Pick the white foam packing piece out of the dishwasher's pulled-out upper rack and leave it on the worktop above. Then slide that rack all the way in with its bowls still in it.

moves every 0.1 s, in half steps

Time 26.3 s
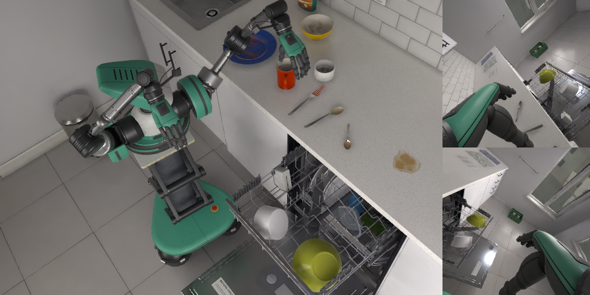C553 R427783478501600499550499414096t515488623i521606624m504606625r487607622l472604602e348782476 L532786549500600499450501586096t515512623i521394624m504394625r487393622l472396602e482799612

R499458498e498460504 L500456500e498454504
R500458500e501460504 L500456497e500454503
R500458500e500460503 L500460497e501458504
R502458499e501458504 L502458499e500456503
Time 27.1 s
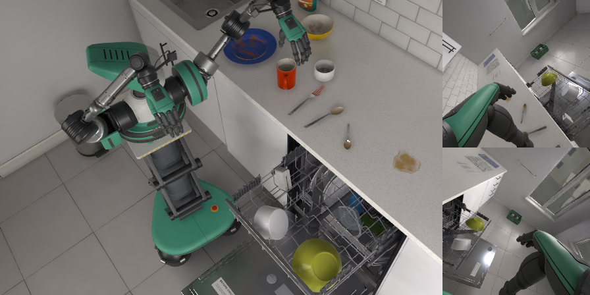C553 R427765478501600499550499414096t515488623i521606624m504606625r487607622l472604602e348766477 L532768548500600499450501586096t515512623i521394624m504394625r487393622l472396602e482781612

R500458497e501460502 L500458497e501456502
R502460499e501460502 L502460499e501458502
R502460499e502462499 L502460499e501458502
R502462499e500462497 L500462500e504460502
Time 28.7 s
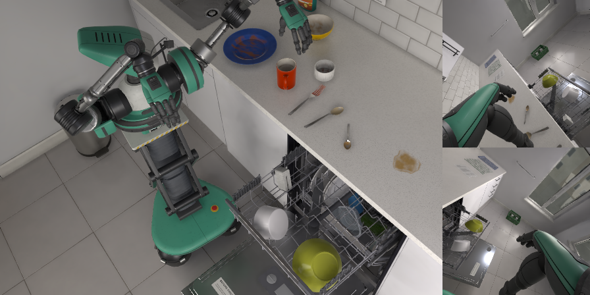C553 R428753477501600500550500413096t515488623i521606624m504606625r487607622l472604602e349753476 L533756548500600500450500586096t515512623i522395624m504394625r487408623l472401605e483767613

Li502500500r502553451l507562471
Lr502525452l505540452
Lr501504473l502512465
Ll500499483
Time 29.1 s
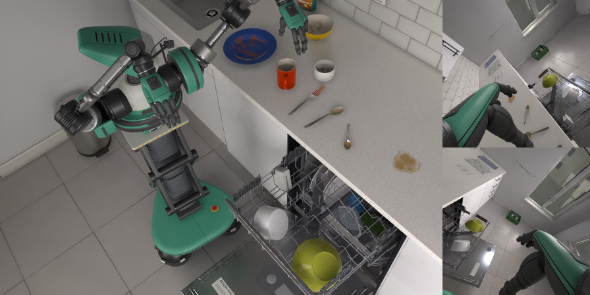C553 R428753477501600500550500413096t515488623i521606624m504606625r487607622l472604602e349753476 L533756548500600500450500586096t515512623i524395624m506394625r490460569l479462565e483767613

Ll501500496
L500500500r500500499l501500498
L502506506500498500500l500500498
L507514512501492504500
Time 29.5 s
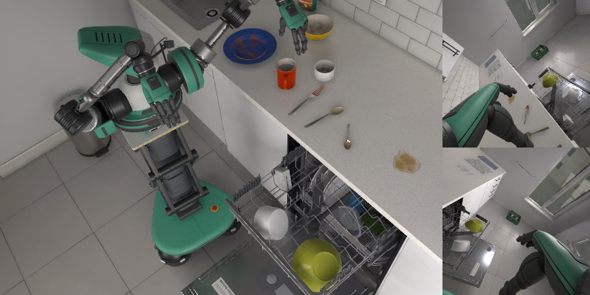C553 R428753477501600500550500413096t515488623i521606624m504606625r487607622l472604602e349753476 L533756548500600500449500586096t515512623i524395624m506394625r490460566l479461561e483768614

L515528518502488509500
L522540526503484510500
L528554531503480513500e508530519
L530568533506476516500e508534519
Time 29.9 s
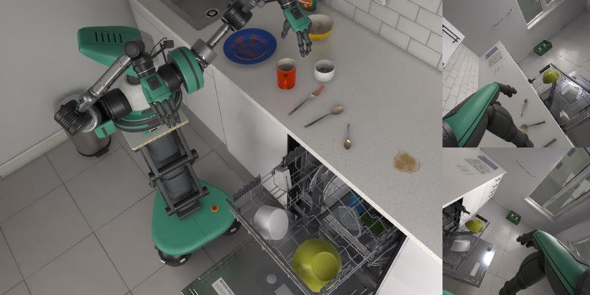C553 R428753477501600500550500413096t515488623i521606624m504606625r487607622l472604602e349753476 L537764553493600501440495580096t515512623i524395624m506394625r490460566l478461560e485773616

L530582533508474519500e513542518
L527594527509474521500e517552514
L524604519511474522500e519554510
L519614507512472524500
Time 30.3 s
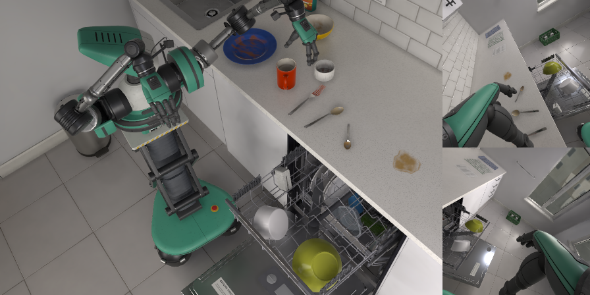C553 R428753477501600500550500413096t515488623i521606624m504606625r487607622l472604602e349753476 L542783559478597504429481567096t515512623i524395624m506394625r490460566l478461560e488783619

L512620493515474524500
L504622471515478521500e528570484
L495622447514484520500e532576473
L486618421510488518500e534572456
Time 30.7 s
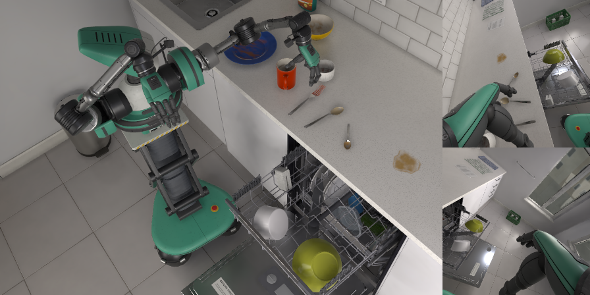C553 R428753477501600500550500413096t515488623i521606624m504606625r487607622l472604602e349753476 L542807554461592508423463553096t515512623i524395624m506394625r490460566l478461560e494797617

L477610400508490519500e535568442
L469606393509486521500e533560433
L464600397514480523500e524540436
L462600410519474520500e518528441
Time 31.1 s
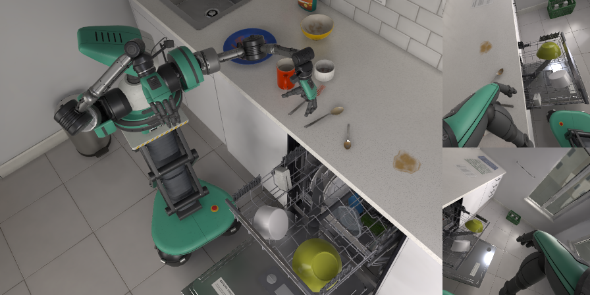C553 R428753477501600500550500413096t515488623i521606624m504606625r487607622l472604602e349753476 L536829534447584510425448542096t515512623i524395624m506394625r490460566l478461560e500809604

L458598421523470518500e515518443
L454594429526468515500e512516443
L454588435526468510500e511510441
L453582440529470504500e508504441
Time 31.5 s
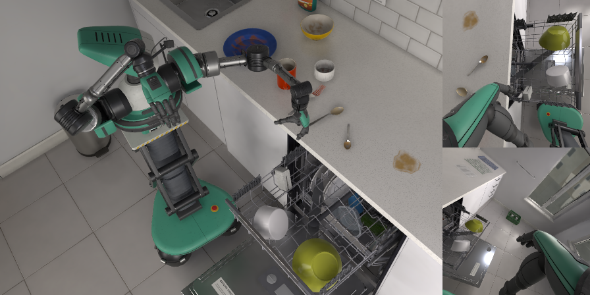C553 R428753477501600500550500413096t515488623i521606624m504606625r487607622l472604602e349753476 L527848519436576511426435515096t515512623i524395624m506394625r490460566l478461560e503812592

L457574448529472497500e505500446
L461566457529472491500e504494445
L466560466528474487500e502490449
L473554473526476484500e500488453
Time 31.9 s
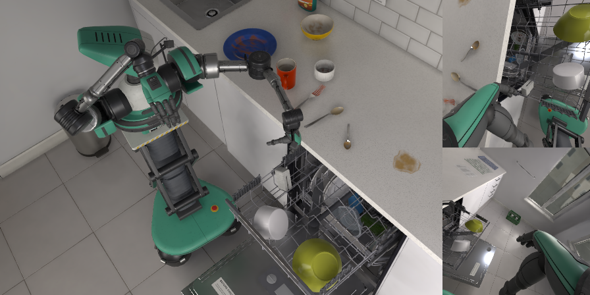C553 R428753477501600500550500413096t515488623i521606624m504606625r487607622l472604602e349753476 L519862510436576514423438487096t515512623i524395624m506394625r490460566l478461560e504812581

L479546481524476482500e498488457
L486538486522478479500e498484457
L492532491519480479500e498484460
L498526494516482479500e496484467
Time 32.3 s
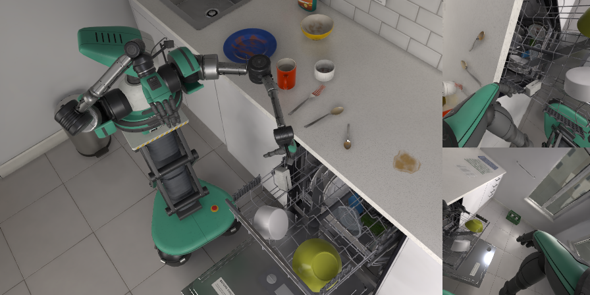C553 R428753477500600500550500413096t515488623i521606624m504606625r487607622l472604602e349753477 L516871507444581518419452466096t515512623i524395624m506394625r490460566l478461560e503809572

L502518499513484479500e497486471
L503512500512488480500e496484477
L505514503510490484500e496488480
L506504501507492486500e497490484
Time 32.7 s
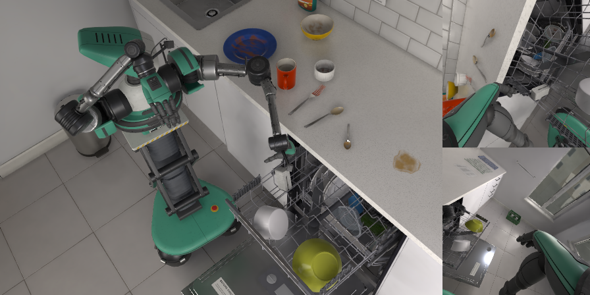C553 R428753477500600500550500413096t515488623i521606624m504606625r487607622l472604602e349753476 L517875507454586520418467454096t515512623i524395624m506394625r490460566l478461560e502806567

L504504502505494491500
L501508502503496495500
hold
hold
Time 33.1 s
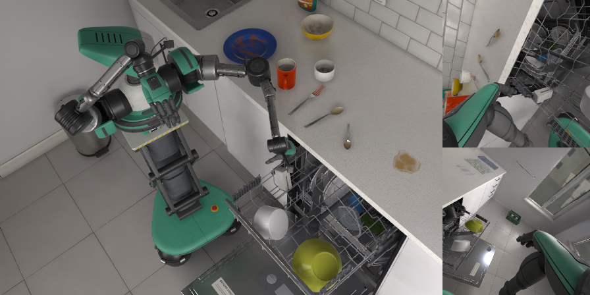C553 R428753477501600500550500413096t515488623i521606624m504606625r487607622l472604602e349753477 L518876507457588521418472451096t515512623i524395624m506394625r490460566l478461560e502805566

hold
L503510503t500498501i500505501m500502500
L505526506t500493501i500511501m500508500
L509550508t500489501i500507501m500512500e499512496
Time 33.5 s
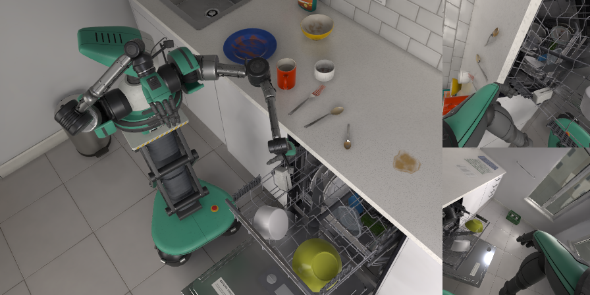C553 R428753477501600500550500413096t515488623i521606624m504606625r487607622l472604602e349753476 L519879508457588521418472451091t515507624i524403626m506399625r490460566l478461560e502806566

L513570510t500493501i500505500m500511500e498518491
L517590512t500495500i500504500m500505500
L518604516t500496500i500502500
L521608516t500487501i499505501m500504500r500500498l501499498
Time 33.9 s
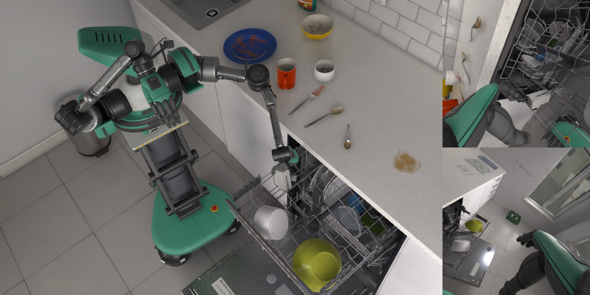C553 R428753477501600500550500413096t515488623i521606624m504606625r487607622l472604602e349753476 L522898510457588521418472450078t515499624i524407626m506407625r490460566l478461560e501812564

L523608518t500499500i500499500m500501500r500499500l501500500
L521606519t500493500i500504500m500504500r500500499l500500499
L519600520t500504499i500499499m500499500r500500501l500500501e484544477
L517586527e487536485
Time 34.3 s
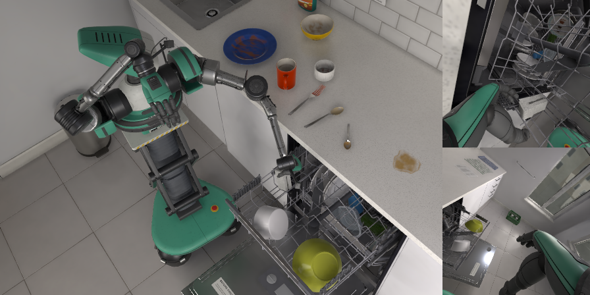C553 R428753477501600500550500413096t515488623i521606624m504606625r487607622l472604602e349753476 L526919515457588521418472450071t515495625i524409626m506409625r490460566l479461559e499822559

L517572533
L512564539
L508556538t500501500
L501550533500500500500
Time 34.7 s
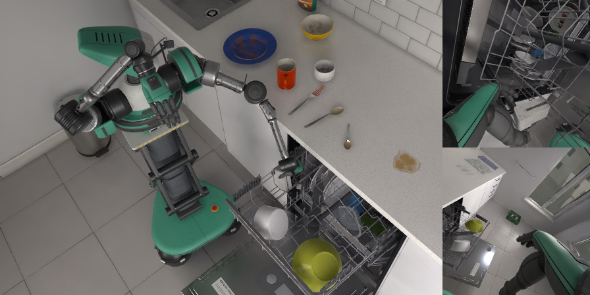C553 R428753477501600500550500413096t515488623i521606624m504606625r487607622l472604602e349753476 L529932522457588521418472450075t515498624i523408625m506408625r490460566l479461560e497828559

L494544524
L487540516
L485540513
L484536508
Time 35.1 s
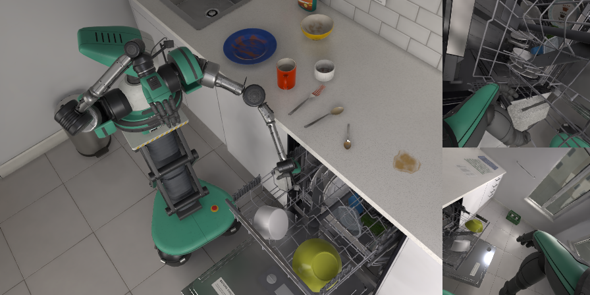C553 R428753477501600500550500413096t515488623i521606624m504606625r487607622l472604602e349753476 L526940526457588521418472450076t515498624i523408625m506408625r490460566l479461560e495833560

L485528507
L493516504
hold
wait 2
Lt500493500i500506500m500506500
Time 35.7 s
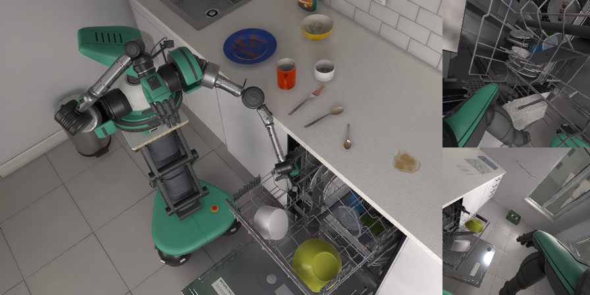C553 R428753477501600500550500413096t515488623i521606624m504606625r487607622l472604602e349753476 L525943526457588521418472450076t515498624i523408625m506408625r490460566l479461560e494835559

Lt500488500i500512500m500511500
Lt500487500i500513500m500512500
Lt500488500i500512500m501512500
Lt500490500i500511500m501511500
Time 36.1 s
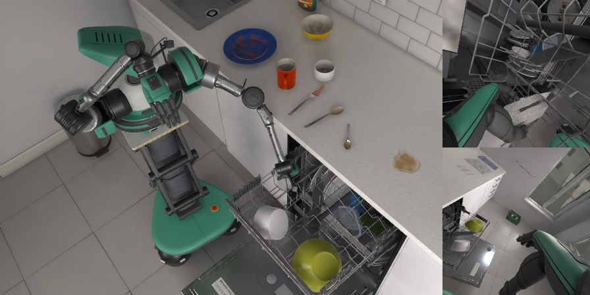C553 R428753477501600500550500413096t515488623i521606624m504606625r487607622l472604602e349753476 L525943526457588521418472450048t515485624i523422625m506421625r490460566l479461560e494835559

Lt500499500i500501500m500501500
Lt500495499i500502499m500500499r500500498l500500498
Lt501490498i500503499m499501498r500500497
L499494498t501491499m500503499r500500497l501500497
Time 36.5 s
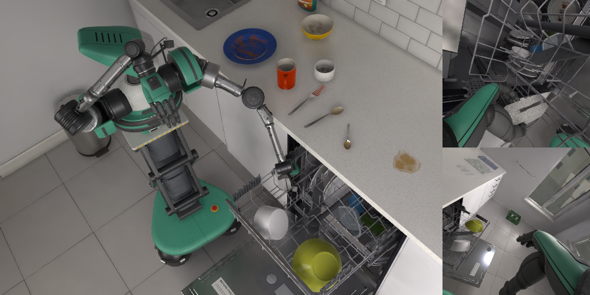C553 R428753477501600500550500413096t515488623i521606624m504606625r487607622l472604602e349753476 L525943526457588521418472450043t515482624i524423625m506424625r490460564l478461558e494835559

L500484497t501490499i499508499m500506499r500500497
L502470493r500500497l501499498
L505454488i499508499m500506499r500500497l501500498
L504442483t501490498r500500497l500500498e516462507
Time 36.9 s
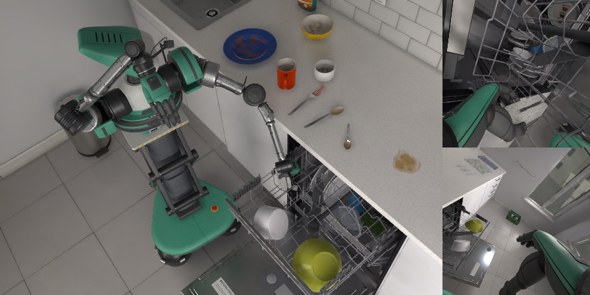C553 R428753477501600500550500413096t515488623i521606624m504606625r487607622l472604602e349753476 L525938525457588521418472451040t515481624i523425625m506427624r490460561l479460555e496832561

L503436479
L498432476t501489498i500507499r500499497l500500498
L494426471
L489426468
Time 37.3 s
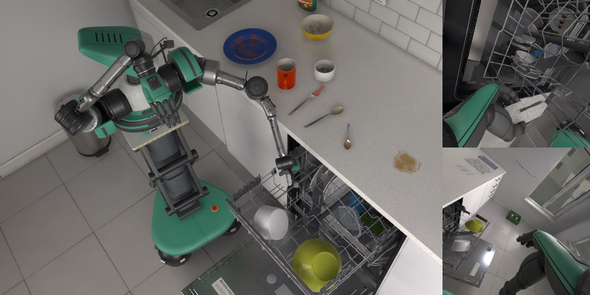C553 R428753477501600500550500413096t515488623i521606624m504606625r487607622l472604602e349753476 L525924520457588521418472451037t515479624i524427625m507428624r490459558l479460553e499824562

L487432469m500504500r499499499l500499499
L490446475
L493462482
L497478490t501490499i499507499m499504499r500499499l500499499
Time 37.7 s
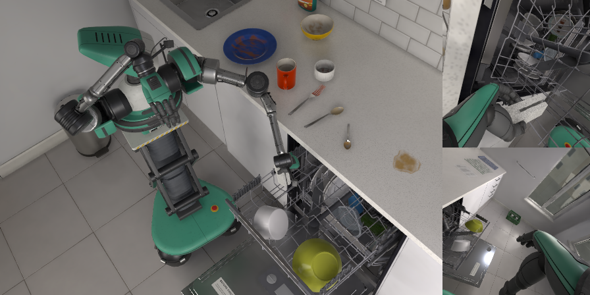C553 R428753477501600500550500413096t515488623i521606624m504606625r487607622l472604602e349753476 L523913515457588521418472451036t515479624i524427625m507428625r490459557l478459552e500820562

hold
L499498498
hold
hold
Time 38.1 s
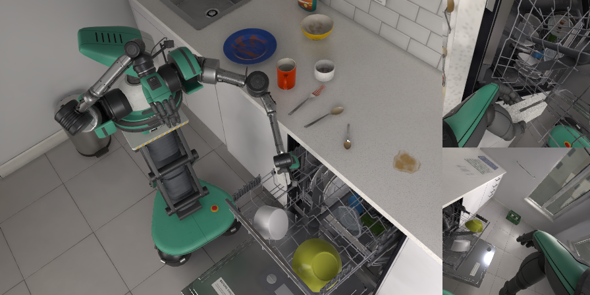C553 R428753477501600500550500413096t515488623i521606624m504606625r487607622l472604602e349753476 L523912514457588521418472451035t515478624i524428625m506429625r490458556l478458551e500820562

L500488500497500497500e504486507
L500474500493502495500e508476522
L500450500487502490500e515468543
L501432502483500488500e514462561
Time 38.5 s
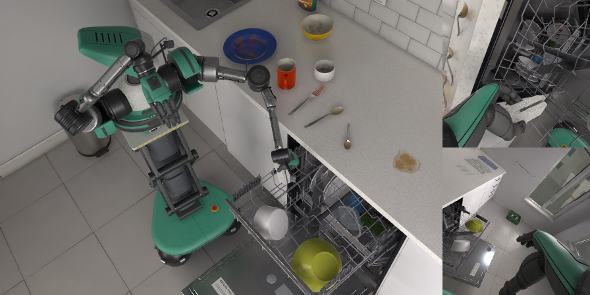C553 R428753477501600500550500413096t515488623i521606624m504606625r487607622l472604602e349753476 L523905513462591516416473453035t515478624i524428625m506429625r490458556l478458551e502816566

L501410502477500485500e514458574
L502394499473502483500t502492498r500499500e510456580
L500390500472502482500
L502386499469502482500t502492499
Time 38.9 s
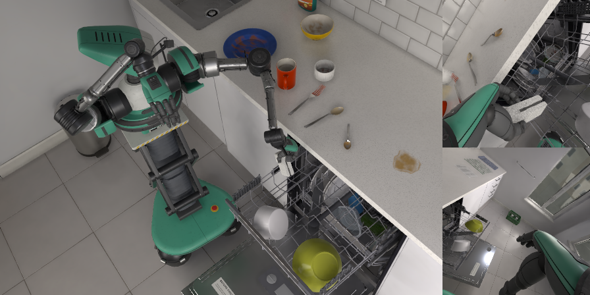C553 R428753477501600500550500413096t515488623i521606624m504606625r487607622l472604602e349753476 L524884513473596499412475459035t516478624i524428625m506429625r490457556l478458551e504808582

L505394503469502482500t501491499
L511398507471502480500
L521408513471500480500t501489498i499507499m500504499
L531422521469500482500t501490498
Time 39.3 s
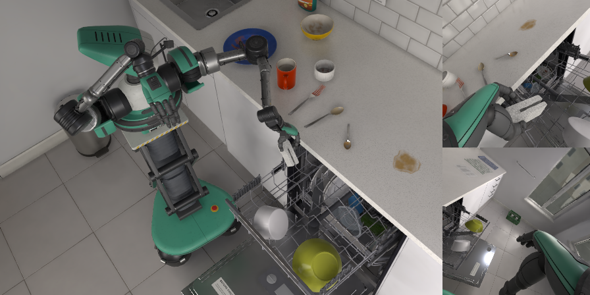C553 R428753477501600500550500413096t515488623i521606624m504606625r487607622l472604602e349753476 L528865514487597478409479464035t515478624i524428625m506429625r490457556l478458551e502805598

L544440531469502482500
L556456539471502480500t501491498
L568474548471502480500t501492498i499506499m500503499
L577488553468502480500t501493499e457522580
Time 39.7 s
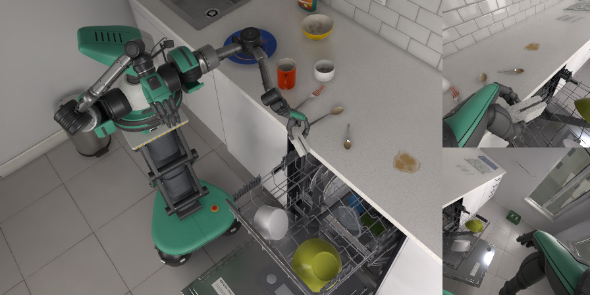C553 R428753477501600500550500413096t515488623i521606624m504606625r487607622l472604602e349753476 L540856521499591458406485469035t515478624i523428625m506430625r490457556l478458551e496806614

L585500559468502480500e452526574
L588510559471502480500t500492499e456526563
L583512556472502482500
L572518549476502484500
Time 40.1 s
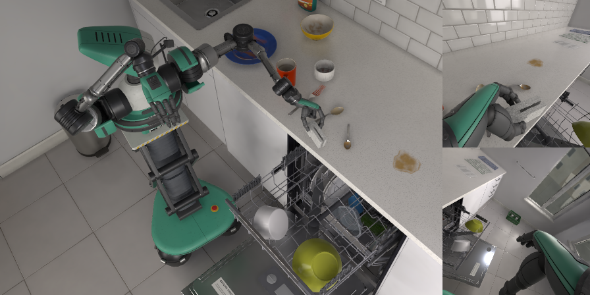C553 R428753477501600500550500413096t515488623i521606624m504606625r487607622l472604602e349753476 L557857532510580440404492473035t515479624i523428625m506430625r490457556l478458551e487811627

L552524537481500487500
L534526522488500492500
L520530512493500495500
L515532508
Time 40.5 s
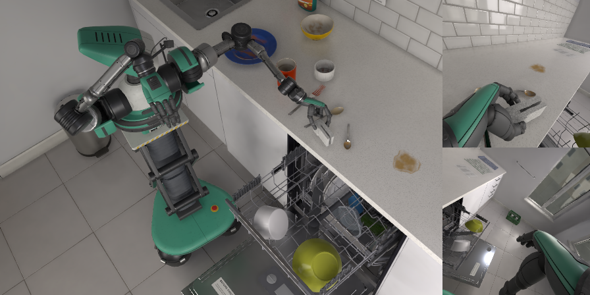C553 R428753477501600500550500413096t515488623i521606624m504606625r487607622l472604602e349753476 L564863536514574435403496474035t515479624i523428625m506430625r490457556l478458551e485812630

L509532505
L504532502
L501530502
L500526500
